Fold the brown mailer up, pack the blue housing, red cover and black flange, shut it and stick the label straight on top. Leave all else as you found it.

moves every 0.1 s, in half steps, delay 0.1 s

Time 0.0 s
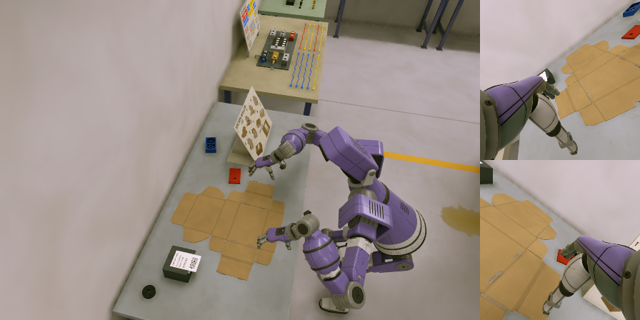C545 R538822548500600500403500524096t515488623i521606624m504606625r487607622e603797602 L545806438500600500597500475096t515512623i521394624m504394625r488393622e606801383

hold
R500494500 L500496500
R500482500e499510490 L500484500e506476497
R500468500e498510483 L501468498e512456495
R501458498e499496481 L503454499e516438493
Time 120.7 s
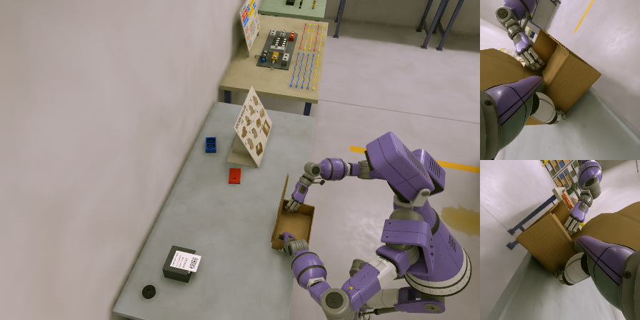C545 R576847516459591495469481407005t514547622i520566624m504568623r487570621e673812550 L558848458459591508472496404008t513457624i521434624m504435625r488436621e588781364

R500498491513498514500t504513495i500499500m500499500
R500500491517498514500t503512495i500499500
R500502488517498514500t502511495i501500500
R499502490519500515500t502513495i500497499m500496499
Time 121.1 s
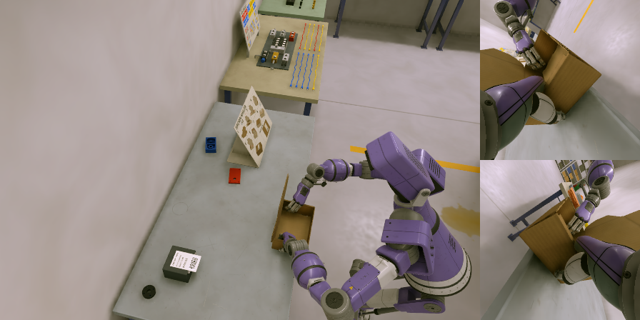C545 R576847516452588506470490405006t516547622i521567624m504569624r487570621e675813551 L558848458459591508472495404008t513457624i521434624m504435625r488436621e588781364

R500502488522500514500t501513496
R500504488522500514500t500512496i500498500m500497499
R500508488522500514500t499513495m500497499r500499500
R499510490518500512500i500498500
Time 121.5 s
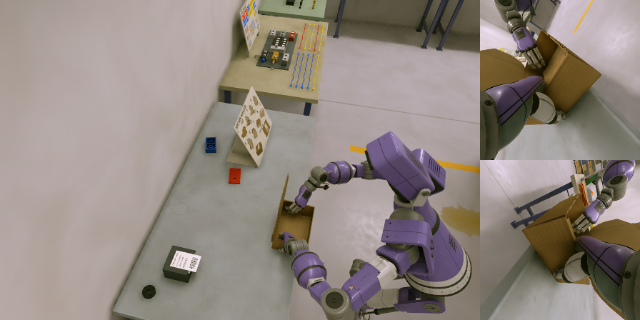C545 R576846516445581519470502405006t517546624i521567624m504567623r487568620e677813551 L558848458459591508472495404008t513457624i521434624m504435625r488436621e588781364

R498510492515498510500
R499512493512496511500t498514494
R500514491513496514500
R500514491515496515500t496513494
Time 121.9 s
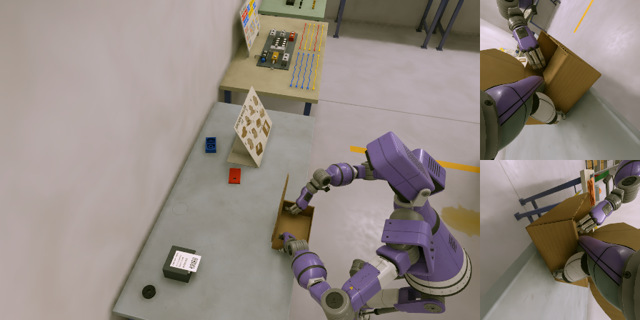C545 R576846516440576526470509405006t518546624i521567624m504566623r487568620e678814550 L558848458459591508472495404008t513457624i521434624m504435625r488436621e588781364

R501516494515496515500t499516492i500497499m500499500
R501518494515496515500
R501520494513496514500t499517493
R501520494509496512500
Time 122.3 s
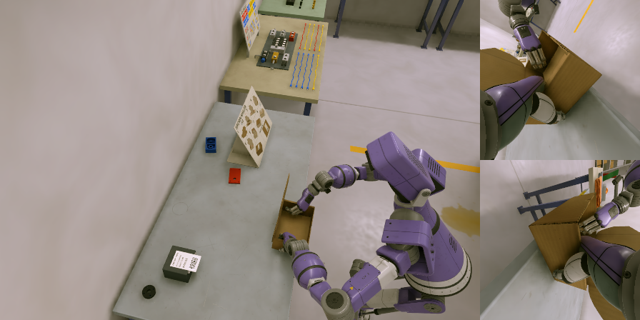C545 R576846516436570531471515406006t519545624i521566624m504565623r487568620e679815550 L558848458459591508472496404008t513457624i520434624m504435625r488436621e588781364

R500520496
hold
hold
R497518496494498499500 L503508504
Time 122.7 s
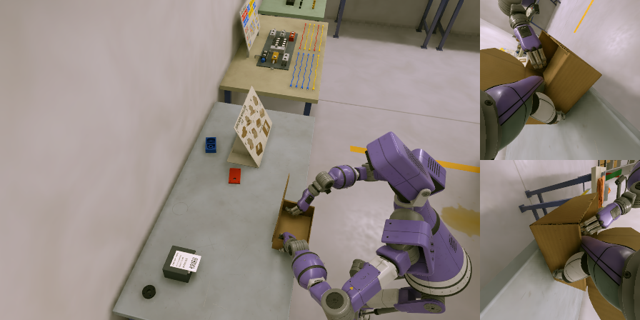C545 R576846516436569533471517406005t519545624i521566624m504565623r487568620e679815550 L558848458459591508472496404008t513457624i520434624m504435625r488436621e588781364

R497516496482500488500 L503506506
R496510495476500482500
R492504498476500482500 L499504506
R478504499483498489500t504517493 L486504508
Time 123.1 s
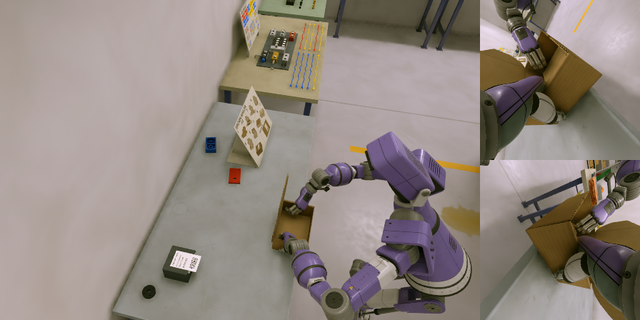C545 R576847516446581524470508405005t515545624i521566624m504566623r487568620e676814550 L558848458459591507472495404009t513458625i521433624m504435625r488437621e587781364

R462504502 L471504511
R451504502500496500500 L461506513501498498500
R447504505500496500500t504516493 L457506515
R447506505499496502500 L457506515500498500500e483498527
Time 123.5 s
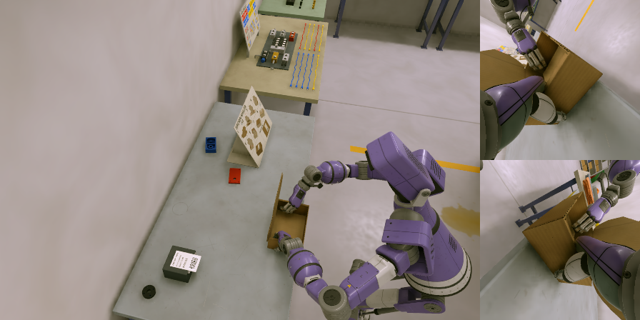C545 R568847518449584520472505404005t516546624i521566624m504566624r487568620e669812549 L551848460459591507473495404010t515459625i521433624m504435625r488437621e586781367

R465506501t505516493i499497499 L473506512e487496520
R487504495500498500500 Le495502509
hold
Rt505515493
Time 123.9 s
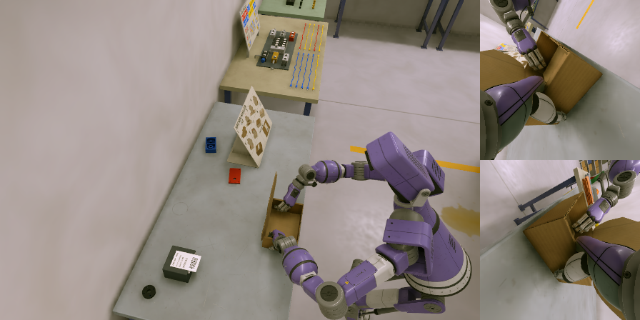C545 R563847519448583519473505404005t516546624i521566624m504567624r487568620e663811547 L547848461459591507474495404010t514459625i521433624m504435625r488437621e584780370

R500500500500500500500 L499500502500500500500
hold
Rt505514494m500497499 L499502502
R497502496i500495499
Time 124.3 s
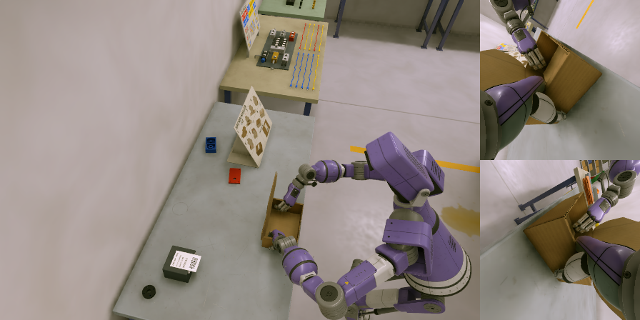C545 R563847520448583519473505404005t517547623i521567624m504567624r487568621e663811548 L546848461459591507474495404008t515457624i521433624m504435625r488436621e584780370

Lr500500501
R491502495 L498504503
R468506496498496499500 L481506510499498497500r500501500
R453508494t505514494 L471506516
R467508493 L479506513
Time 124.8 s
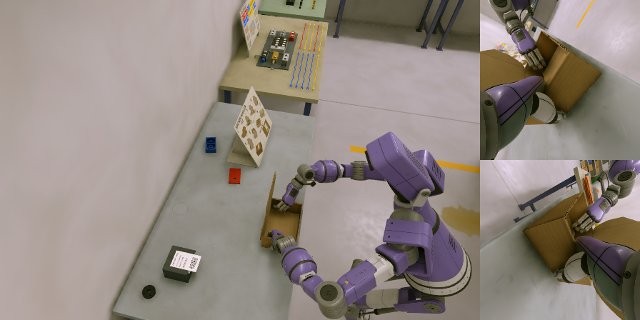C545 R560847520448583518474505404005t517547623i521567624m504567624r487568621e660810546 L544848461459591506475495403009t515458625i521433624m504435625r488436622e583781371

Ri500497500
hold
hold
R499508490499498497500t505516493
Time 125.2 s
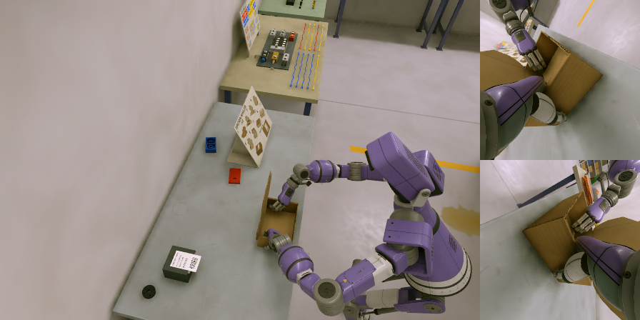C545 R556847520448583518474505403005t517546624i521566624m504566623r487568621e657809545 L541848462459591506475495403011t514461625i521433624m504435625r488437622e582781373

hold
Rt506516493
R499502502500500500500 L499502502500500500500
Rm500499500
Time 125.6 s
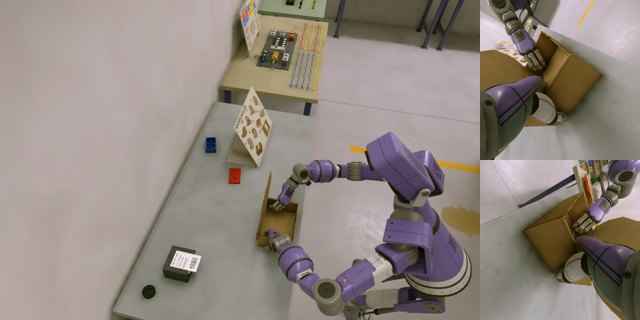C545 R556847520448584518475505403005t517546624i521566624m504566623r487568621e656809545 L541848462459591506475495403012t514461625i521433624m504435625r488437622e582781373

R499502497t505514494i499496499m500498500 L499502502
Rm500497499
hold
R498504495 L505504503
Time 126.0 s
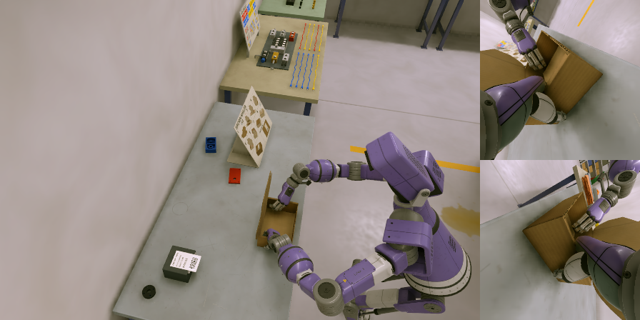C545 R556847521448584518475505403005t518547623i520567625m504567624r487568621e657809545 L541848462459591506475495403009t515458625i521433624m504435625r488437622e582781373

R499508490t505514494 L506506506
R498510487 L508506507499500497500
L506506506
R500508488i500497499m500499500
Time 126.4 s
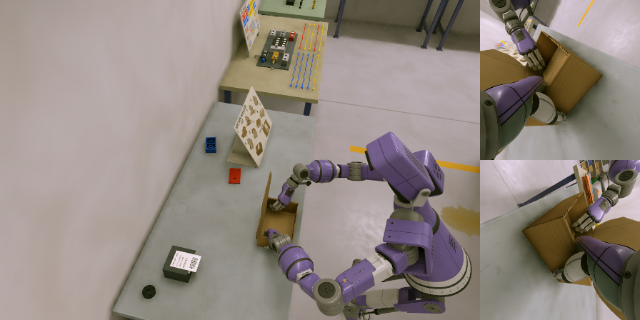C545 R556847520448583518474505403005t518546624i520566624m504566623r487568621e657809545 L541848462459591505476495403011t513460625i521433624m504435625r488437622e582781373

hold
Rt506516493i500498499
R499508490
hold
R500500500500500500500 L500500500500500500500
hold
Rt505515494i500496499m500497499
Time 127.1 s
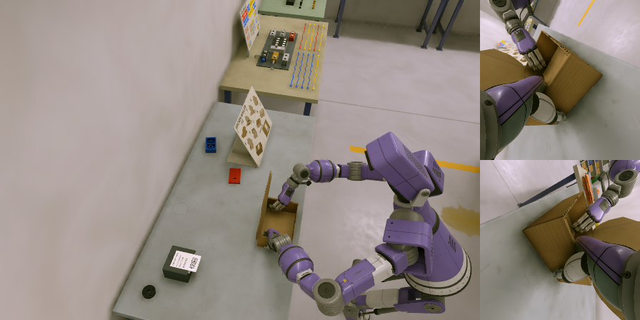C545 R556847521448583519474506404005t519547623i520567624m504567624r487568621e657809545 L541848462459591505476495403009t514458625i521433624m504435625r488437622e582781373

R498502495
Rt504514494
Rt503510496i500497499m500498499 L501504503t501491497
Rt501503499i500499500m500499500 Lt501500499i500498501m500497500r500497500
Rt500499500i500501500m500501500r500501500 Lt501514500i500494501m500493500r500494500
Rt500499500i500502500m500502500r500502500 Lt501521500i500492501m500490501r500489500
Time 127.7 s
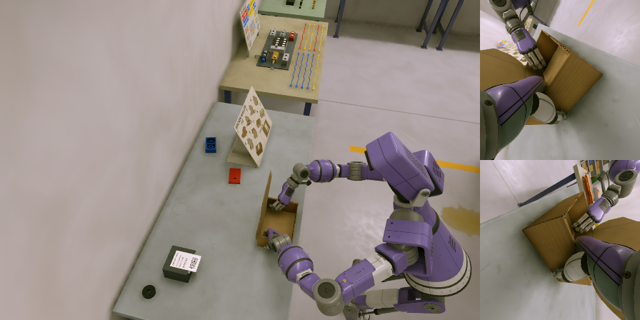C545 R556847521448583519474506404006t519546624i521567624m504567624r487568621e657809545 L541848462459591505476495403011t515459625i521433625m504434625r488436622e582781373

Rt500499500i500502500m500503500r500503500 Lt500522499r500490500
Rt501498499i500503500m500503500r500503500 Lt500513499i500496500m500496500
Rt500491500i500507501m500506501r500506500 Lt500505500i501496500
Rt498475500i500513501m500512501r500512501 L501502498
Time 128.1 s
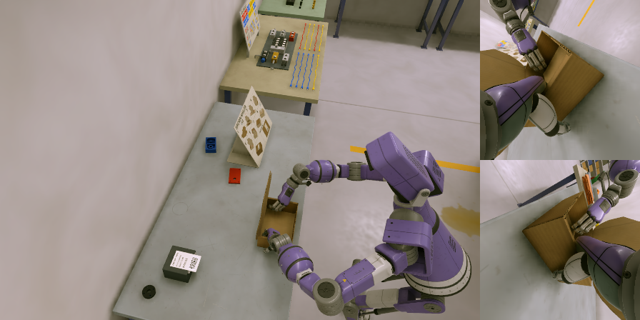C545 R556847520448583519474505403011t518543624i521569624m504570624r487571621e657809545 L541848462459591506476495403041t515482624i521426625m504425626r488424622e582781373

Rt497476501i500512501
Rt498484500i500506500m500506500r500505501
Ri500501500m500500501r500499500 Li500498500
Rt499499500i500498500m500497500r500497500
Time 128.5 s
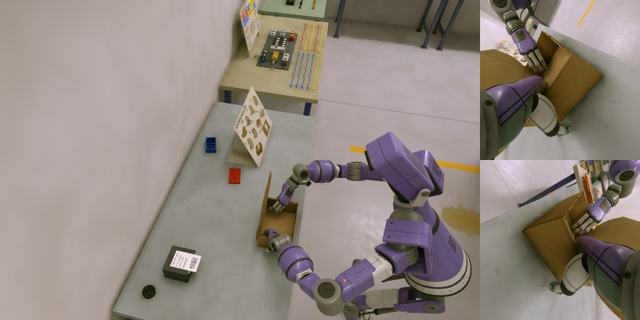C545 R556847520448583519474505403047t516519624i521582625m504581625r487582622e657809545 L541848462459591506476495403043t515483625i521425625m504424625r488424622e582781373

Ri500497500m500496500r500496500
Ri500496500m500496500r500496500 Li501498501
Ri500495500
hold
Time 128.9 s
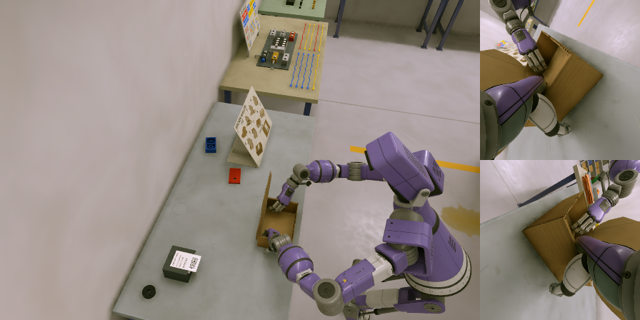C545 R556847520448583519474505403045t515518624i521579625m504577625r487578622e657809545 L541848462459591506476495403043t515483625i521424625m504424625r488424622e582781373

hold
hold
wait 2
R500494500 L500498500
R500470500 L500474500i500497500
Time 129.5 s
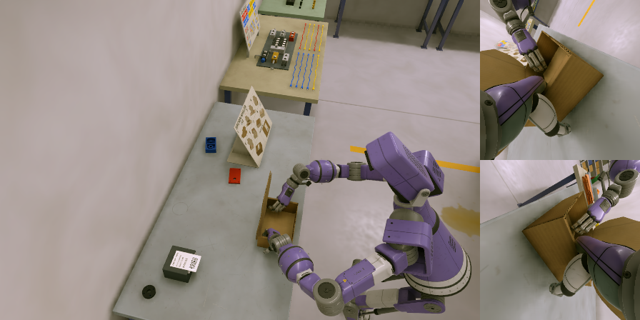C545 R556847520448583519474505404043t515518624i521576625m504576625r487576622e657809545 L541848462459591506476495403043t515483625i521424626m504424625r488424622e582781373

R503444499497500496500 L503446499i500498500
R512428495494502490500 L513428498502498497500i500501500
R520422493489504483500 L521422496505498496500i500502500
R525420491487504479500 L524418493505496496500
